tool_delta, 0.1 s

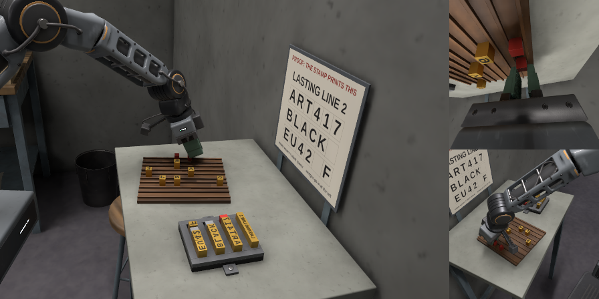R -42 463 896, 39 92 5, -13 0 99, 15. Camera 1369, 4 45 89, 100 -8 0

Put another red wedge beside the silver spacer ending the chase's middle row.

R491496479498502493485
